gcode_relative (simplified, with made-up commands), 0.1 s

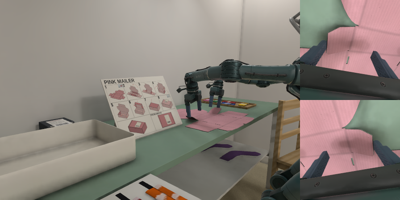R 575 -60 54, 2 21 -98, -8 -97 -21, 101. L 589 195 55, -2 -20 -98, -7 -98 20, 101. Base. Camera 0 1288 331, 64 -75 -17, -76 -65 0

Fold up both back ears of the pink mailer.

T1 G91 G1 X0.1 Y2.5 Z5.7 A2.5 B-0.2 C-0.1 S86.4
T2 G91 G1 X-0.1 Y-2.7 Z5.6 A-2.4 B0.0 C-0.2 S86.3
